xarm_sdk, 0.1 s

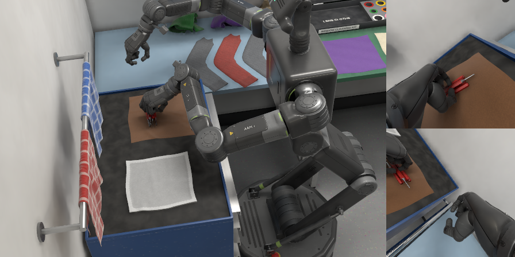R 551 -310 1043, 0 0 -100, 91 42 0, 8, tips 18 30 107, 18 64 108, 7 43 74, -9 40 65, -21 39 59. L 526 -85 974, 22 1 -97, -97 -5 -22, 1, tips 18 -35 106, 19 -56 108, 7 -45 64, -10 -43 57, -22 -41 52. Base. Camera 474 1300 2286, -5 -70 -72, -99 13 -6
right.set_servo_cartesian([550.6, -310.4, 1042.5, -179.8, 0.1, 114.7])
right.set_gripper_position(72)
right.move_thumb(17.5, 30.3, 106.6)
right.move_index(17.6, 63.5, 107.8)
right.move_middle(6.6, 43.4, 74.1)
right.move_ring(-9.5, 40.3, 65.5)
right.move_little(-21.3, 39.3, 59.3)
left.set_servo_cartesian([526.4, -85.1, 973.8, -167.0, 0.0, -87.3])
left.set_gripper_position(7)
left.move_thumb(17.9, -34.8, 106.4)
left.move_index(18.7, -56.5, 107.9)
left.move_middle(6.7, -44.8, 63.9)
left.move_ring(-9.6, -42.6, 57.1)
left.move_little(-21.8, -41.4, 52.0)
base.move(0.0, 0.0, 0.0)

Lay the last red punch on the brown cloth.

right.set_servo_cartesian([550.7, -310.2, 1042.5, -179.8, 0.1, 114.7])
right.set_gripper_position(71)
right.move_thumb(17.5, 30.4, 106.6)
right.move_index(17.4, 64.1, 107.6)
right.move_middle(6.5, 43.4, 73.9)
right.move_ring(-9.5, 40.4, 65.6)
right.move_little(-21.1, 39.3, 59.3)
left.set_servo_cartesian([526.4, -84.9, 973.5, -167.0, 0.0, -87.3])
left.set_gripper_position(42)
left.move_thumb(17.9, -31.8, 106.4)
left.move_index(18.7, -59.5, 107.9)
left.move_middle(6.8, -44.8, 64.0)
left.move_ring(-9.7, -42.8, 57.1)
left.move_little(-21.2, -40.6, 52.6)
